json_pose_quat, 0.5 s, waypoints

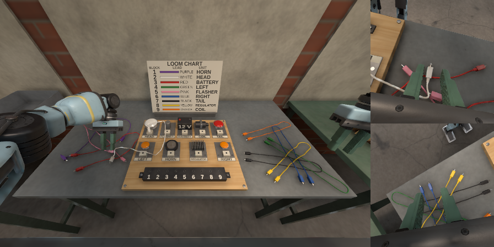R 396 -467 233, -28 8 -96, 30 96 0, 30. L 502 345 78, -72 -1 -69, 0 100 -1, 28. Base. Head 0 45. Camera 183 0 543, 71 0 -70, 0 -100 0
{"right": {"position": [0.396, -0.467, 0.233], "rotation": [0.147, -0.148, -0.978, -0.020], "gripper": 0.030}, "left": {"position": [0.502, 0.345, 0.078], "rotation": [0.392, 0.001, -0.920, 0.003], "gripper": 0.028}, "base": [0.000, 0.000, 0.000], "head": [0.000, 0.778]}

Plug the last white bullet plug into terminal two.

{"right": {"position": [0.395, -0.466, 0.233]}, "left": {"position": [0.485, 0.347, 0.026], "rotation": [0.394, 0.005, -0.919, 0.004]}}
